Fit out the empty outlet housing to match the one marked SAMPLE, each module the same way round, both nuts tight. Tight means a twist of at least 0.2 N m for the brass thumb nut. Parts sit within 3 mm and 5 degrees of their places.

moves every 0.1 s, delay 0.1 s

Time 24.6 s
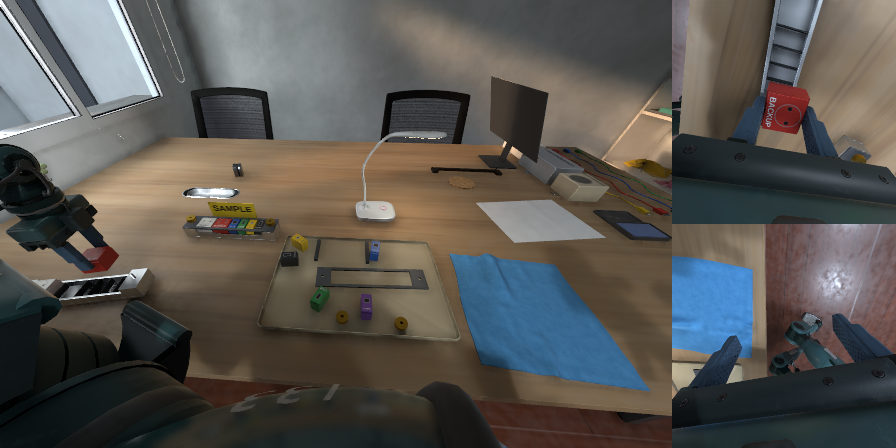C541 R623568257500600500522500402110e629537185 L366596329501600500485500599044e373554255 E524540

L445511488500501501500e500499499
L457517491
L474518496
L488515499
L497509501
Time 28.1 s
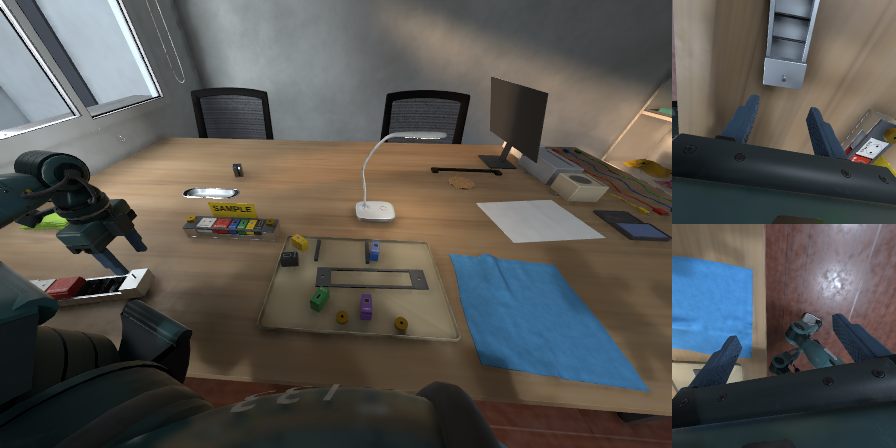C541 R623568257500600500522500402110e629537185 L390600331500600500494500600058e373554257 E524540

L572500512500505500500
L571500512500504499500
L572500512500504499500
L572500511500505499500
L571500512500505500500
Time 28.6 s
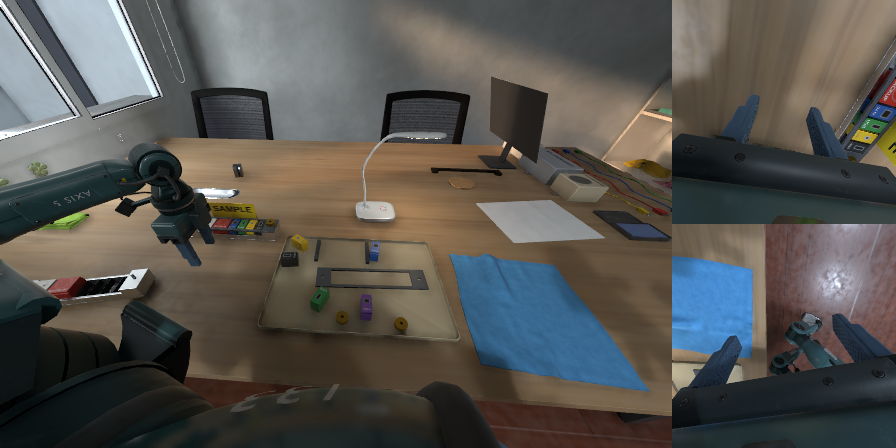C541 R623569257500600500522500402110e629537185 L428600337500600500503500600058e376547278 E524540

L572500512500505500500
L571500512500504499500
L572500512500505499500e546481554
L572499513501505499500e554481551
L572498513501505500500
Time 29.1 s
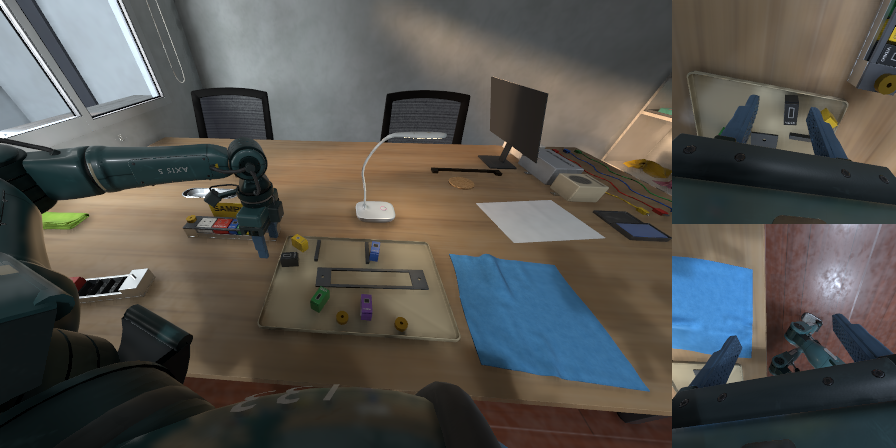C541 R623569257500600500522500402110e629537185 L465600343500600500512501599058e394538308 E524540

L571499513500504499500
L572500513500504499500
L572500513501504499500
L573500512501504499500e568497520
L570501512501503499500e570499514
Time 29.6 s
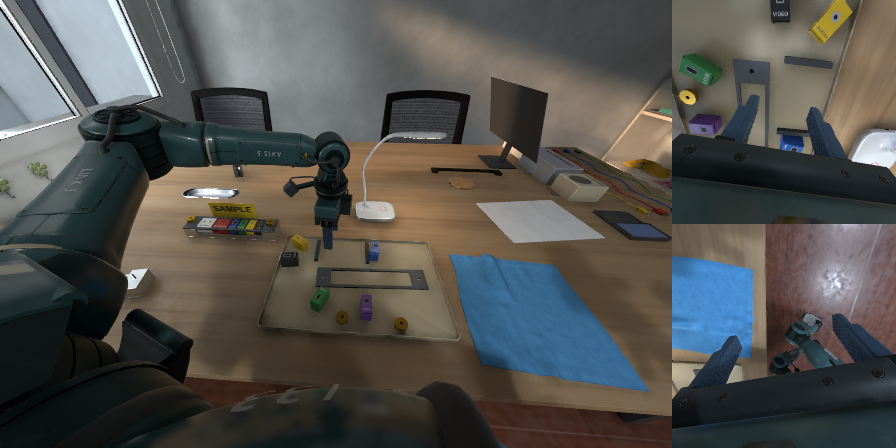C541 R623569257500600500522500402110e629537185 L502600348500600500519500598058e427533327 E524540

L562506511501502500500
L551512509
L532516507
L514515505
L503509503
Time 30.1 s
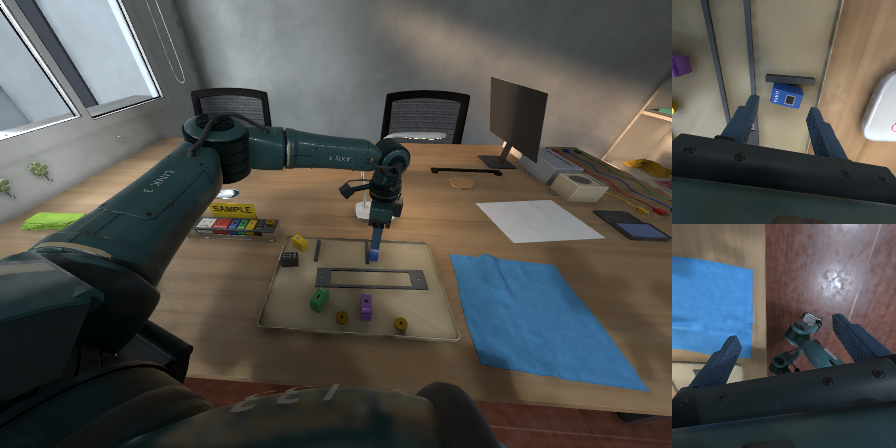C541 R623569257500600500522500402110e629537185 L527605352499600500522501598058e456536331 E524540

hold
hold
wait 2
L500508501500501500500
L500515501500502500500
L500519501500502500500
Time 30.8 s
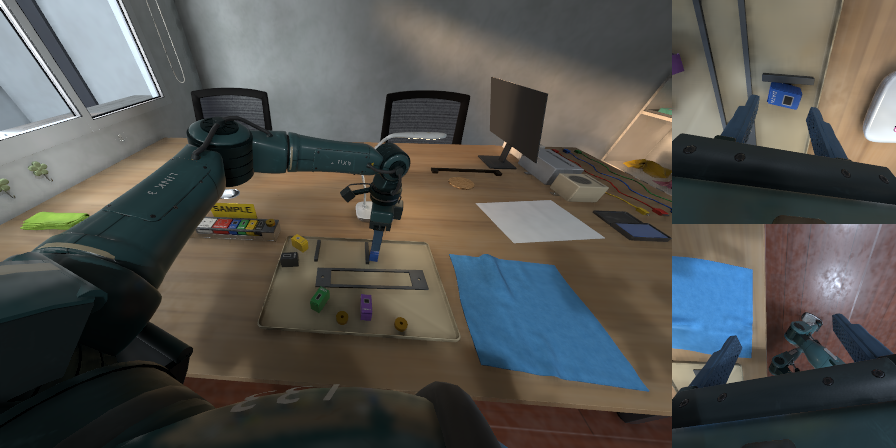C541 R623569257500600500522500402110e629537185 L528608353500600500522500598058e457538331 E524540

L501517501
L500516500500501500500
L500513500500501500460
L500508500500500500460
L500503500500500500460
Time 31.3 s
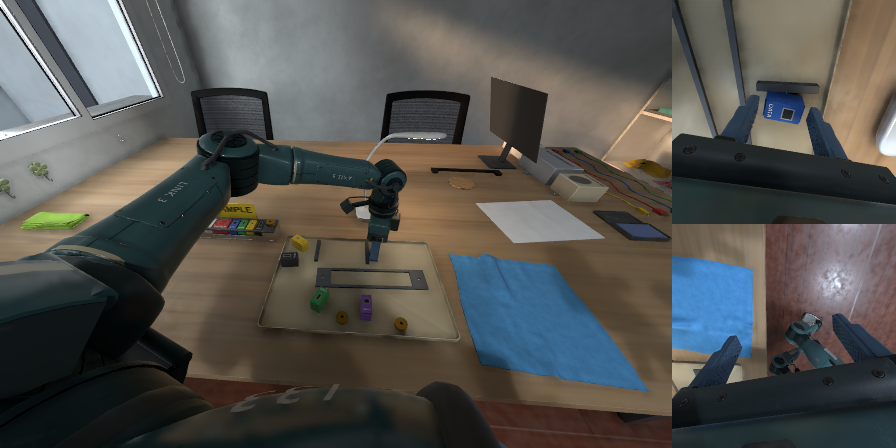C541 R623569257500600500522500402110e629537185 L528616353500600500524500597057e458542331 E524540

L500500500500500500460
L500500500500500500490
L500500500500500500490
L500500500500500500490
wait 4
L500487500
L498472500
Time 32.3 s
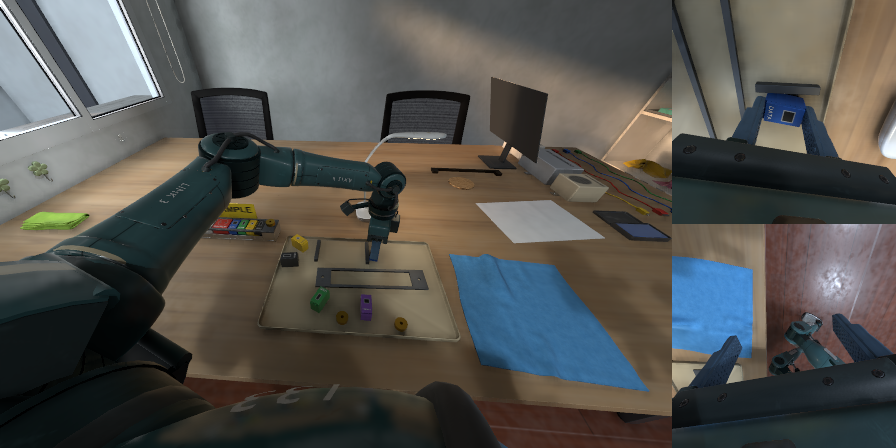C541 R623569257500600500522500402110e629537185 L528617353500600500524500597044e458543331 E524540

L489457498
L476453496500499500500
L456464493499498500500
L440480490499497500500e439486493
L431493489499496500500e434493488
